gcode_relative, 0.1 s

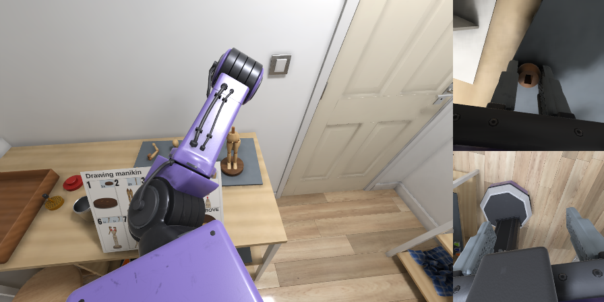R 435 -300 371, 0 0 -100, 0 -100 0, 94. L 235 542 30, 0 0 -100, 14 99 0, 28. Base. Head 62 47. Camera 88 71 722, 32 61 -73, 88 -47 0

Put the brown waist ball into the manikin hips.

T2 G91 G1 X0.7 Y-0.3 Z16.8 A-1.7 B0.0 C-1.5 S0.0
